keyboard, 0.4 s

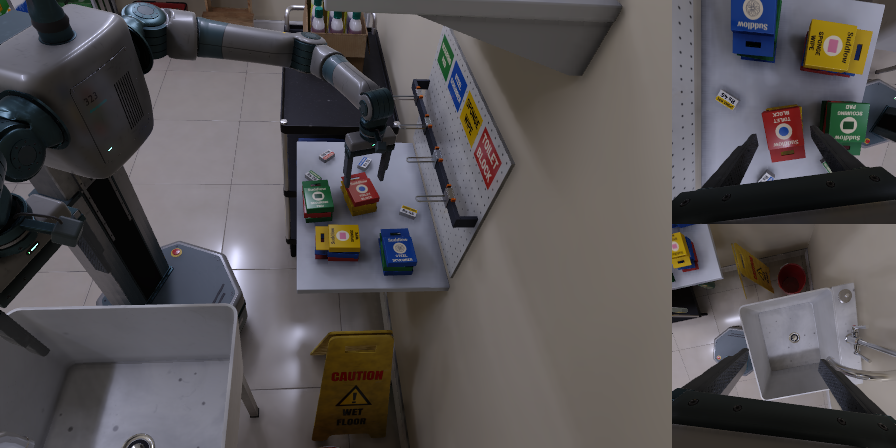R -349 568 286, 0 100 0, -29 0 -96, 128. L 139 862 863, 0 100 0, -95 0 -32, 96. Base. Camera 974, 5 78 62, 100 -7 0

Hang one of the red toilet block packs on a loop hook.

L> f20 w1 q1
